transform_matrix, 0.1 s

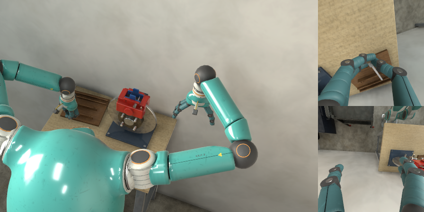R 359 -366 351, 0 0 -100, 0 100 0, 126, tips 0 -75 146, 12 74 147, -12 74 147. L 437 178 70, 14 6 -99, 46 88 12, 0, tips 0 8 143, 12 2 142, -12 -12 147. Base. Camera -690 -316 1612, 64 5 -76, 21 -97 11
right matrix: -1.000 0.000 0.001 0.359 0.000 1.000 -0.001 -0.366 -0.001 -0.001 -1.000 0.351; gripper: 0.126; thumb: 0.000 -0.075 0.146; index: 0.012 0.074 0.147; middle: -0.012 0.074 0.147
left matrix: -0.878 0.459 0.137 0.437 0.470 0.880 0.063 0.178 -0.092 0.120 -0.989 0.070; gripper: 0.000; thumb: 0.000 0.008 0.143; index: 0.012 0.002 0.142; middle: -0.012 -0.012 0.147
base: 0.000 0.000 0.000

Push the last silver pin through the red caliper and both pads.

right matrix: -1.000 0.000 0.002 0.358 0.000 1.000 -0.001 -0.366 -0.002 -0.001 -1.000 0.351
left matrix: -0.874 0.466 0.138 0.424 0.477 0.876 0.062 0.162 -0.092 0.120 -0.989 0.088; thumb: 0.000 -0.011 0.133; index: 0.012 0.010 0.137; middle: -0.012 0.013 0.134
